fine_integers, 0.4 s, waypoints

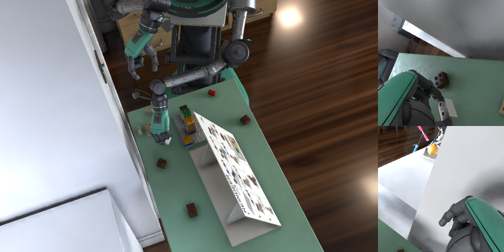R 634 -37 485, 20 16 -97, 61 -79 0, 29, tips 15 16 124, 15 77 125, 7 44 74, -10 40 66, -21 39 59. L 621 -34 52, 4 26 -96, -99 12 -1, 13, tips 14 -28 124, 16 -67 125, 6 -44 65, -9 -41 58, -21 -41 53. Base. Camera 1466 322 1546, -52 -15 -84, -15 98 -8
63366,-3708,48457,-28686,-9820,-3783,2913,1538,1621,12416,1498,7717,12537,655,4351,7392,-1016,4014,6567,-2130,3911,5926,62067,-3355,5237,-19424,21905,2536,1276,1437,-2762,12386,1649,-6720,12520,638,-4355,6480,-945,-4072,5757,-2141,-4061,5264,0,0,0

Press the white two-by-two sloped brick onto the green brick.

63327,-3647,48475,-28693,-9823,-3785,2897,1545,1631,12417,1505,7771,12534,656,4352,7403,-1023,4003,6563,-2163,3914,5862,58531,-2157,8577,-21707,19963,2826,32,2025,-6571,10681,2186,-2836,10641,637,-4405,6309,-998,-4126,5694,-2126,-4100,5157,-8,14,0
